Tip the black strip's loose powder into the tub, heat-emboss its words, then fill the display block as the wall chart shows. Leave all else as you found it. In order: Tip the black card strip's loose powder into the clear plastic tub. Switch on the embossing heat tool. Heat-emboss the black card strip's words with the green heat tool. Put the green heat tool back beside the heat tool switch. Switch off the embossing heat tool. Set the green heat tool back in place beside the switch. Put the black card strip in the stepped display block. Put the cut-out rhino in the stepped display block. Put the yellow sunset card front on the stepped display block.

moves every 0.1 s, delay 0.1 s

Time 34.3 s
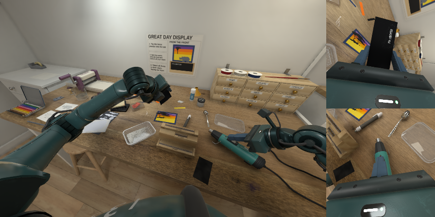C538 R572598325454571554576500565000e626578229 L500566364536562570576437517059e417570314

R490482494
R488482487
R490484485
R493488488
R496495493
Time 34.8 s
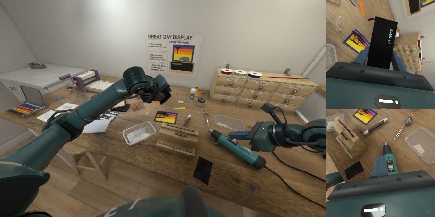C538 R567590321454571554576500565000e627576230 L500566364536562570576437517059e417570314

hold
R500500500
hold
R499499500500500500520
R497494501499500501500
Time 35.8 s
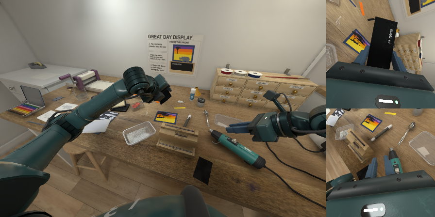C538 R562578322450570551577511562020e626575237 L500566364536562570576437517059e417570314

R474469512491505512500
R473476513490505513500
R471481514490505514500
R471485514490506514500
R470486515490506514500
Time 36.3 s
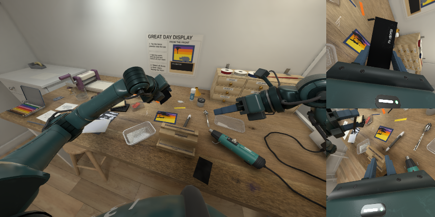C538 R548564329438565544577539550025e618575257 L500566364536562570576437517059e417570314

R471486515490506514500
R471486515490505514500
R471485515490505514500
R470487515490506514500e477504521
R471489515491506512500
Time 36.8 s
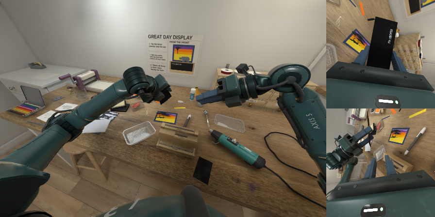C538 R532557337427556539568566532025e608575271 L500566364536562570576437517059e417570314

R472494514493504510500
R473499514495503508500
R477505512
R481507510499501502500
R486507507
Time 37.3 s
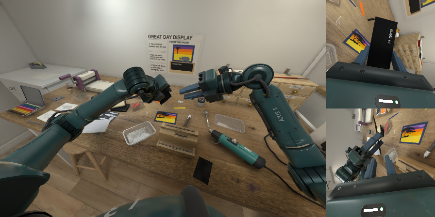C538 R518556344422550538560577521025e597577279 L500566364536562570576437517059e417570314

R491505504
R496503502
hold
hold
hold
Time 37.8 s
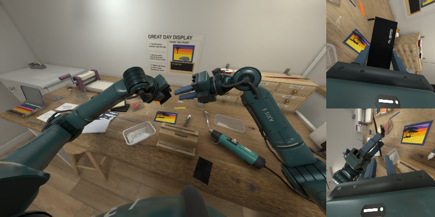C538 R514558346422549538559578521025e594578280 L500566364536562570576437517059e417570314

R499502501
R497503503
R493506506
R491507507501500500500
R489509508
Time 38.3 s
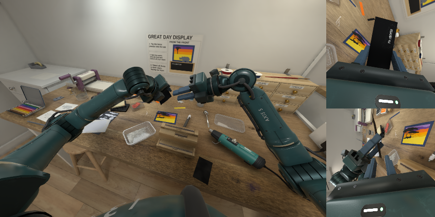C538 R512560348422549539559578521025e593578281 L500566364536562570576437517059e417570314

R487509508
R486509508
R487508507
R490506505
R494504503
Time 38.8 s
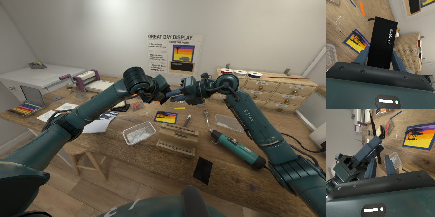C538 R506565351422549539559578521025e588580283 L500566364536562570576437517059e417570314

R497502501
R499501500
hold
R500500500500500500475
hold
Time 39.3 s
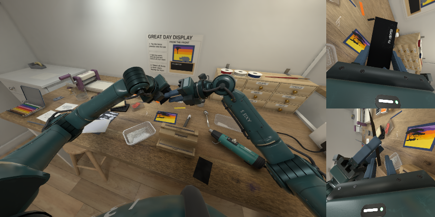C538 R505565352422549539559578521025e587580283 L500566364536562570576437517059e417570314

hold
hold
hold
hold
hold
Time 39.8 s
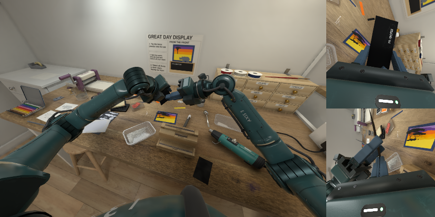C538 R504565352422549539559578522000e587580283 L500566364536562570576437517060e417570314

hold
L499499500500500500516
hold
hold
L500500500
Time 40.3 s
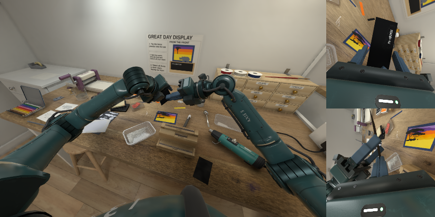C538 R505565352422549539559578521000e587580283 L500566364536562570576437517074e417570314

hold
hold
hold
hold
L498496495
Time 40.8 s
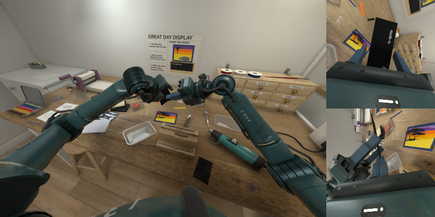C538 R505565352422549539559578521000e587580283 L500566364536562570576437517075e417570314

L494491489
R501500499500500499500 L487486484501502500500
R501500497501499499500 L480484482502505501492
R503502492503496497500 L470489486504510503500
R506504486505493495500 L462495492506516505500
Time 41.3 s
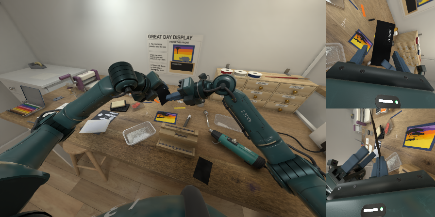C538 R505565351422549538560577523000e588580283 L493560357539561569577438511068e412568312

R509505479508489492500 L457500495507520506500
R511506473510486490500 L454502496507521506500
R512508471511485489500 L454503496508521506500
R513509470511484488500 L453503497508522506500
R512508471511485488500 L455502497508521506500
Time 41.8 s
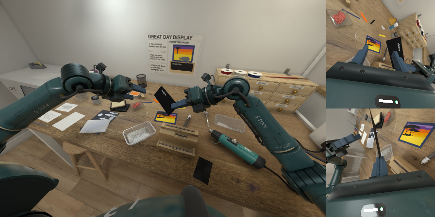C538 R510569338423557530563560548000e595580279 L470560354556557560581448474067e382560289

R512507473511485489500e513499491 L457502497507519505500
R512506474510486490500e511500491 L459502496507519505500
R512506475509486490500 L460502497507518505500e492460470
R511507475510486490500 L459502497507518505500e497477480
R512508474511485489500 L457502496508520506500
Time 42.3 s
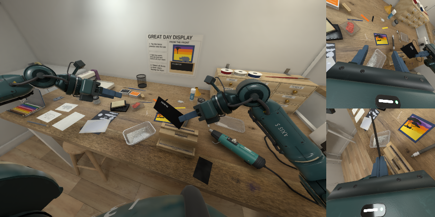C538 R517572324428566522556537574000e602579274 L447560352569556545571461442067e370535265

R513509472511485488500 L454503495509522506500
R512511475510485489500 L453506494508523506500
R510515482508487491500 L454509494508523506500
R508521490507489492500 L453513495508523506500
R506526497506492494500 L453517495508522507500
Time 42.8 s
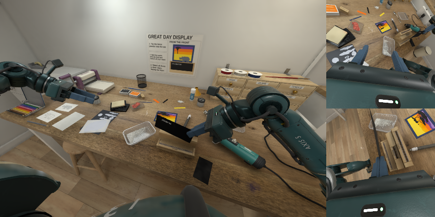C538 R523578312436575517539512591000e609577268 L423563349577559525545478413067e370533261

R504527502504494496500 L452519495508522507500
R502524504503496497500 L453519495508522507500
R501518504502497497500 L452518496507522507500
R501511503 L457517496506520506500
L469513497505515505500
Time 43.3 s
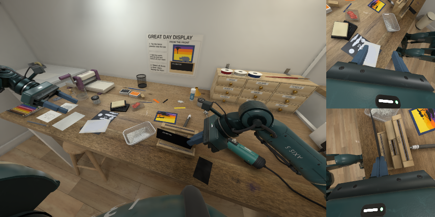C538 R525590313440579516531504595000e610581264 L397571347576565505510496401067e371542270

L480509498503510504500
R500500500 L491505499501505502500
hold
hold
hold
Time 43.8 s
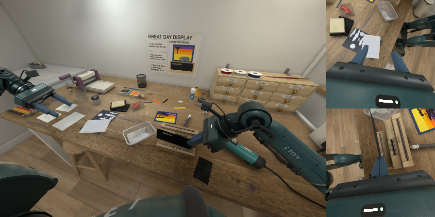C538 R525591313440579516531504595000e610581263 L389575346574568499498500400067e374547277

hold
hold
R500501500
R500503500
R499505501
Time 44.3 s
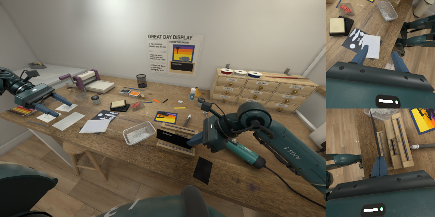C538 R525591313440579516531504595000e610581263 L389575346574568498498500400067e374547277

R499505501
R499505501
R499505500500499499500
R499505501
R499505501
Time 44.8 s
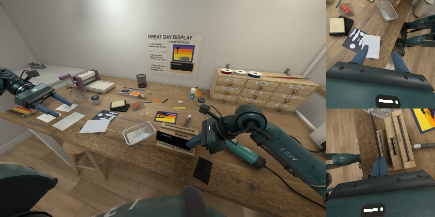C538 R524594313441579516530503595000e610582263 L389575346574568498498500400067e374548277

R499505501499500500500
R499505501
R499505501
R499505500
R500504500
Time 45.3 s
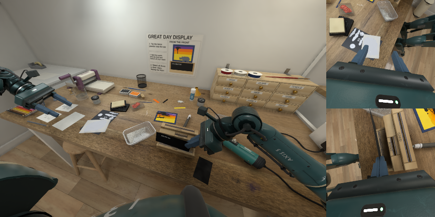C538 R524596314441579515530504595000e609583263 L389575346574568498498500400067e374548277

R500504500
R500504500
R500504500
R500500500
hold
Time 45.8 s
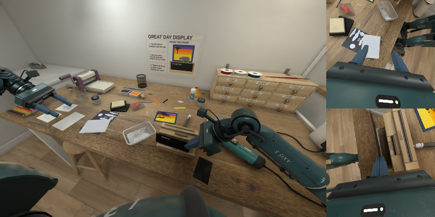C538 R524598314441579515530504595000e609584262 L389575346574568499498500400067e374548277

hold
hold
hold
hold
R501501500
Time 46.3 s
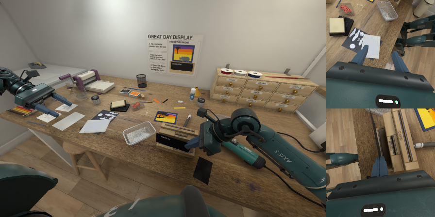C538 R524598314441579515530504595000e609584262 L389575346574568498498500400067e374548277

R502502501
R504502501
R506503502
R506503503
R507503503
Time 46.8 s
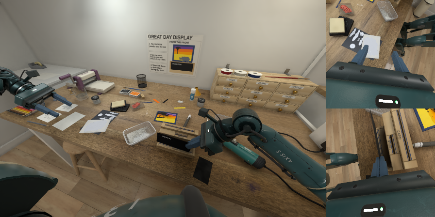C538 R525598314440579515530504595000e610584262 L389575346574568499498500400067e374548277

R507503503
R506504503
R504502500502500499500
R503502497503500498500
R502503497
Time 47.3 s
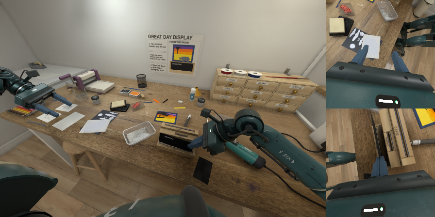C538 R527599315441579516530503595000e611583260 L389575346574568498498500400067e374548277

R501504497501500499500
R500506498500500498500
R498507499499500497500
R497507501499500496500
R498505501498500495500
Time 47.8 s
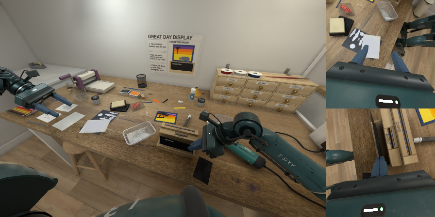C538 R527602314445581517530501595000e611583259 L389575346574568498498500400067e374548277

R499503501499500496500
hold
hold
R500500500
hold
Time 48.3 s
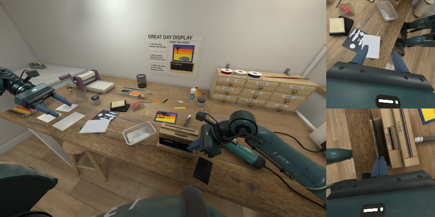C538 R527602314448584516530500595000e610583262 L389575346574568499498500400067e374548277

hold
hold
R500500500500500500514
hold
hold
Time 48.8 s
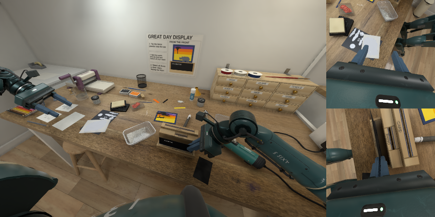C538 R527602314448584516530500595007e610583262 L389575346574568498498500400067e374547277

hold
hold
hold
R502498500
R505494498
